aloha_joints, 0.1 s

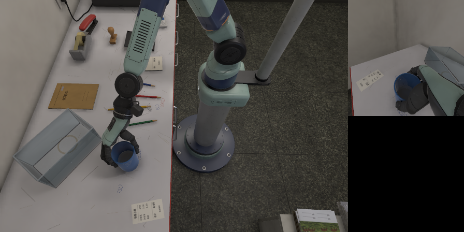R joints 2 34 48 112 38 4 -29, 378 415 875, -30 44 -85, 82 57 0, 64, tips 16 9 124, 21 86 125, 4 88 125, -12 85 121, -28 84 109. Camera 216 632 1529, 1 -49 -87, -100 -2 0
[0.030, 0.594, 0.835, 1.962, 0.657, 0.072, -0.499, 0.66, 0.016, 0.009, 0.124, 0.021, 0.086, 0.125, 0.004, 0.088, 0.125, -0.012, 0.085, 0.121, -0.028, 0.084, 0.109]

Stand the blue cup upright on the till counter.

[0.030, 0.597, 0.835, 1.962, 0.657, 0.071, -0.499, 0.56, 0.016, 0.008, 0.124, 0.021, 0.087, 0.125, 0.004, 0.089, 0.125, -0.012, 0.086, 0.121, -0.028, 0.084, 0.109]
